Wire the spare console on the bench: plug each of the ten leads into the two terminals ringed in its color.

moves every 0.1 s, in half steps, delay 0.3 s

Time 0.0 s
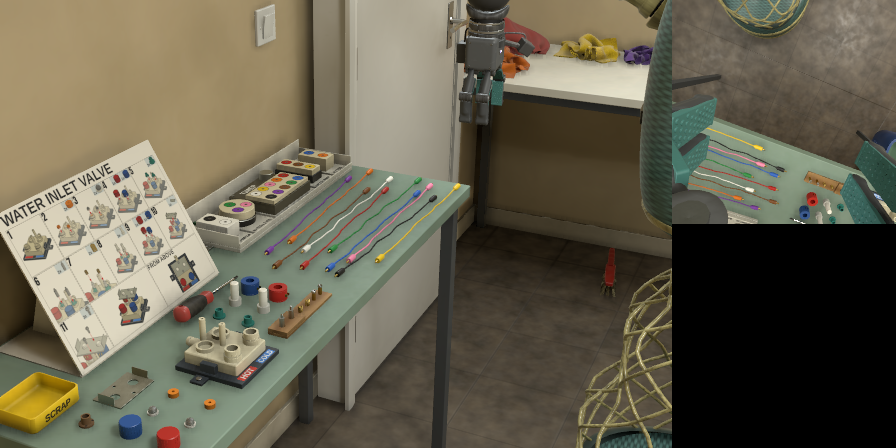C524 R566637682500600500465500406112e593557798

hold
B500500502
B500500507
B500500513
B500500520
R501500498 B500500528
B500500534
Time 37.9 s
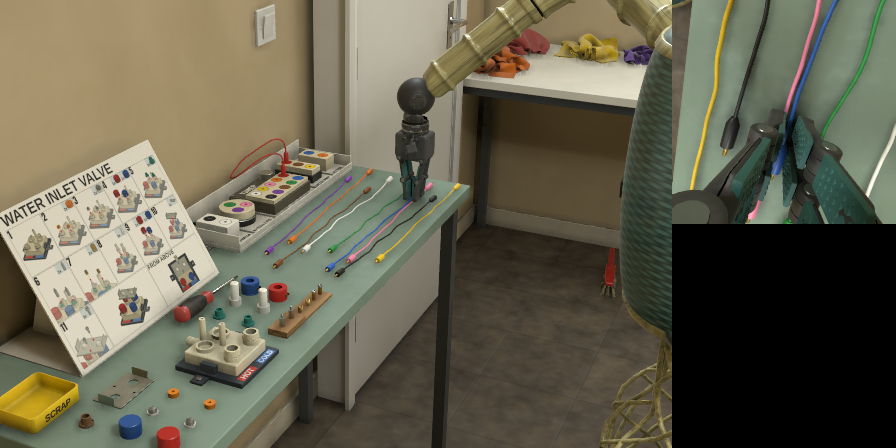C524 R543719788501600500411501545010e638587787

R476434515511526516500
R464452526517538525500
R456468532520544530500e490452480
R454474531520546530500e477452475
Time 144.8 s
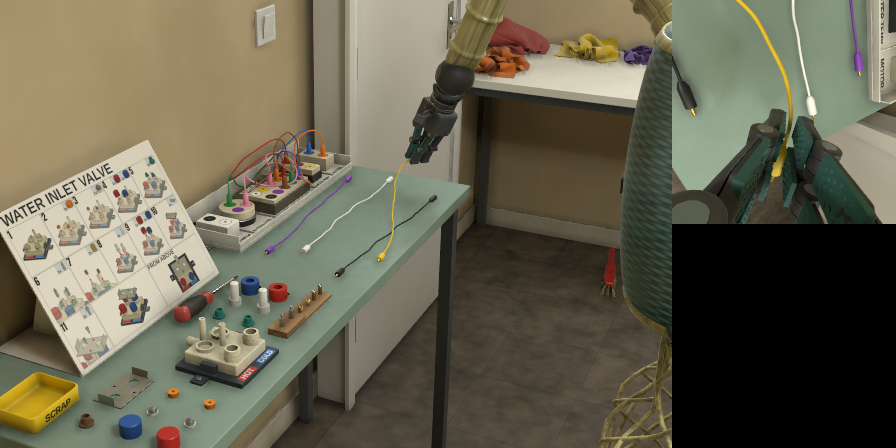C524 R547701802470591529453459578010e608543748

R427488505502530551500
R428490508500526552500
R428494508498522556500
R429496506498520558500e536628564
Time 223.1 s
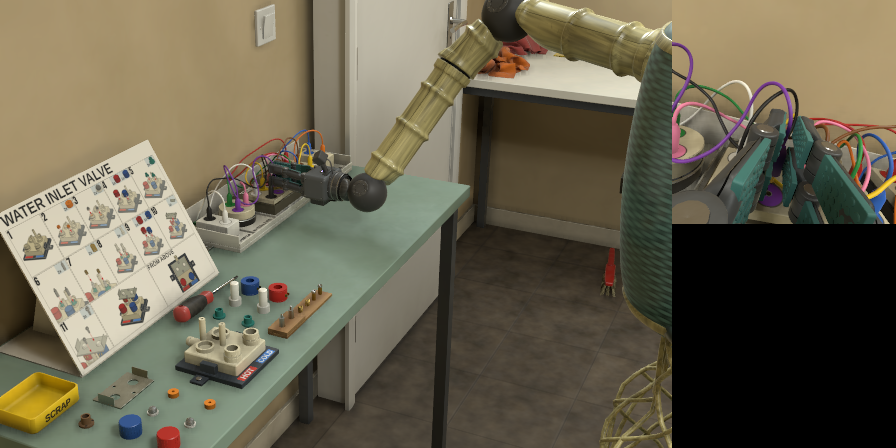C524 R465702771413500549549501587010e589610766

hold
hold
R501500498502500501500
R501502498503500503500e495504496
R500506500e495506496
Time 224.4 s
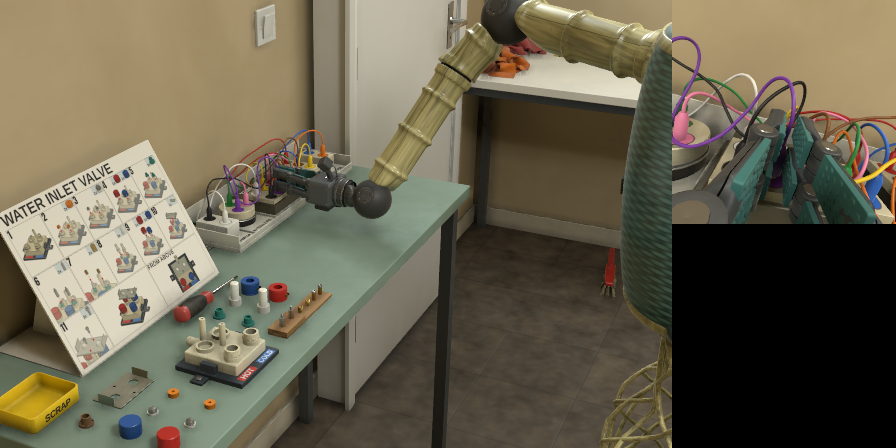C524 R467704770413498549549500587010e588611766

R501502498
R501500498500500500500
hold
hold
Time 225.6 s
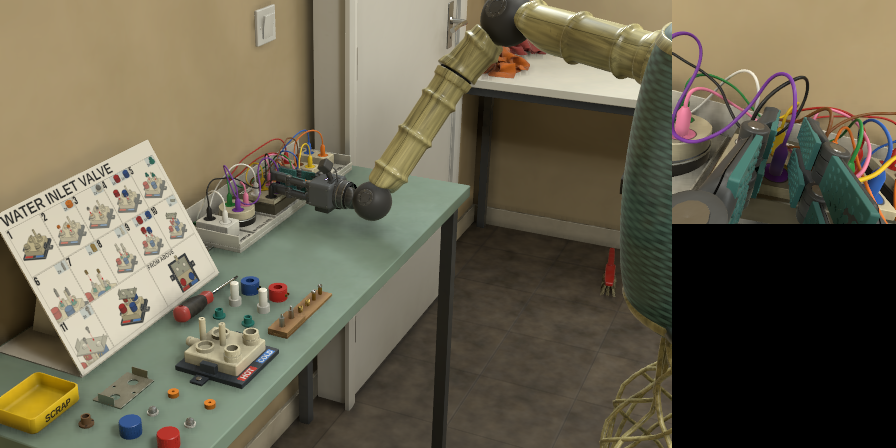C524 R467705770412498548548500588020e589612766

R527494483500500500503
R556486466
R573466459
R573448459e535448520
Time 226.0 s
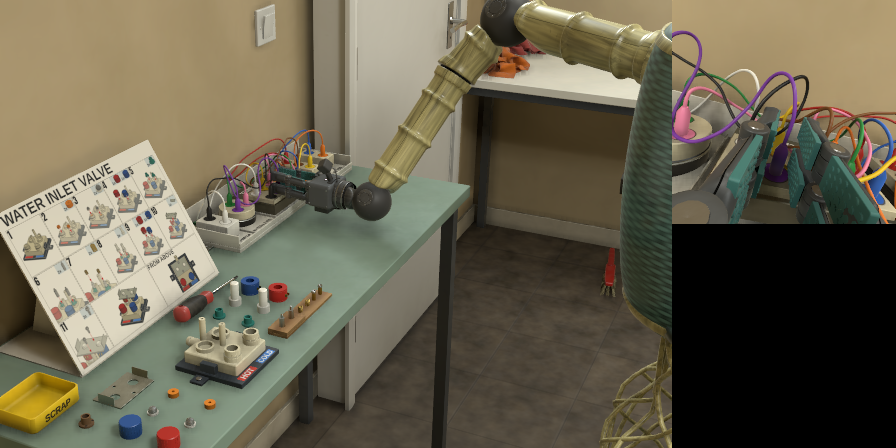C524 R467705770413498548548500587020e588612766

R573432459500500500503e542434520
R571422458
R564428464
R549444472
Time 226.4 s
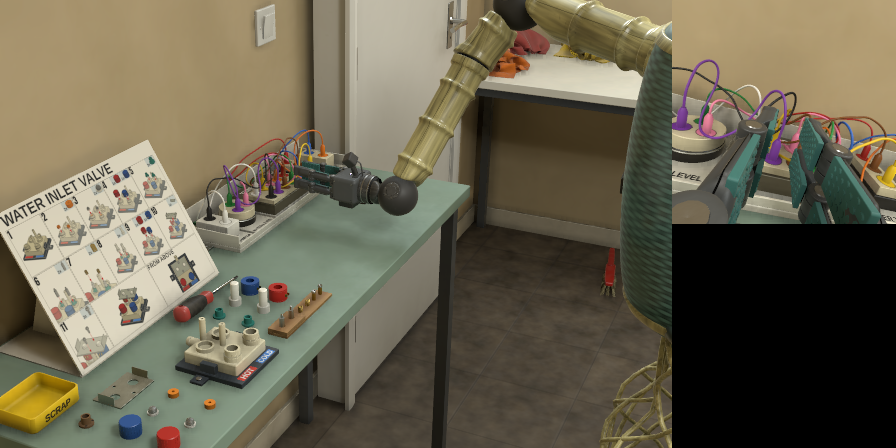C524 R482697761412499548548500588023e595605770

R526468485
hold
R500498500
hold
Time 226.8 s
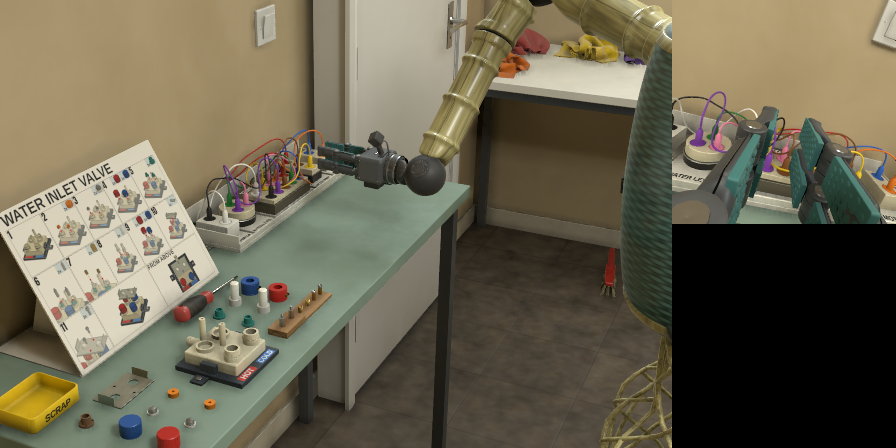C524 R495684755412499548548500588023e605593774

hold
hold
hold
hold
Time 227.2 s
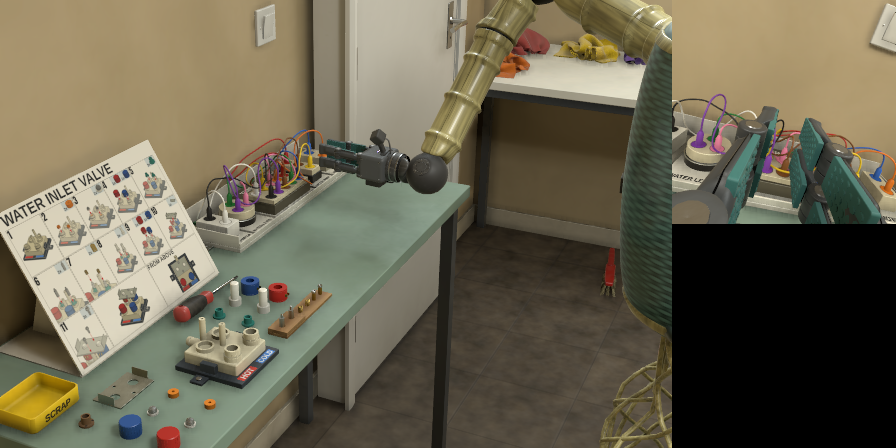C524 R495683754413499548548500588023e606592775

hold
hold
hold
hold
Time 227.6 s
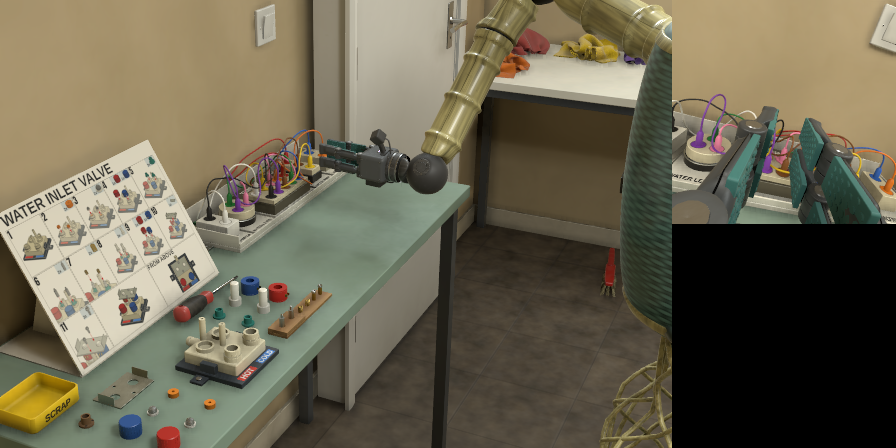C524 R495683754413499548548500587023e606592775

done
